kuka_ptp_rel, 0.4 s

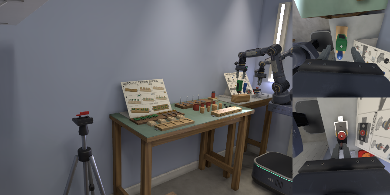R joints -14 26 9 100 -25 64 -56, 435 -115 154, 0 -1 -100, 100 1 0, 12. L joints -7 9 -6 93 -20 80 -95, 417 285 253, 0 0 -100, 99 -16 0, 67. Torso joints 515. Base. Camera -902 2296 548, 81 -54 -23, -55 -84 2

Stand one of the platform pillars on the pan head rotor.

R: PTP_REL {A1 -5.65, A2 5.36, A3 -1.19, A4 -2.00, A5 0.17, A6 -1.93, A7 5.20}
R: GRIP(0.0)
L: PTP_REL {A1 -0.03, A2 -0.07, A3 0.02, A4 -0.01, A5 -0.01, A6 0.08, A7 0.02}
